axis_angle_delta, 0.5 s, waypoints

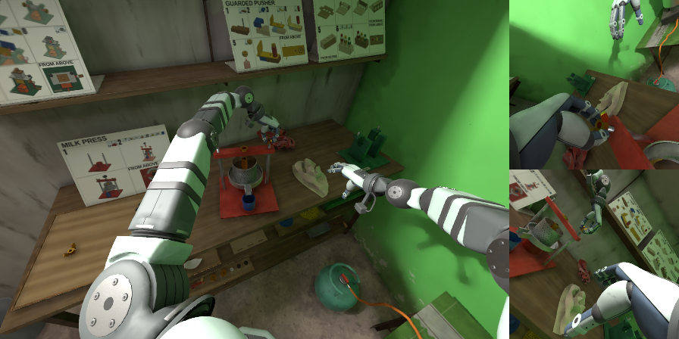R 625 84 246, 21 36 -91, 47 78 41, 81, tips 13 -10 103, 18 89 104, 3 90 105, -11 90 102. L 651 379 283, 0 1 -100, -76 65 1, 14, tips 13 -24 104, 20 -50 106, 6 -50 105, -8 -35 50. Base. Head 37 44. Camera 122 52 710, 57 44 -69, 61 -80 0

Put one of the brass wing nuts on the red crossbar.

right position: 0.0 0.0 0.0; thumb: 0.0 0.0 0.0
left position: 0.0 0.0 -1.1; gripper: 0.0; thumb: 0.1 -0.7 -0.2; index: -0.1 0.4 -0.1; middle: 0.0 0.3 -0.1; ring: 0.0 0.0 0.0
base: 0.0 0.0 0.0
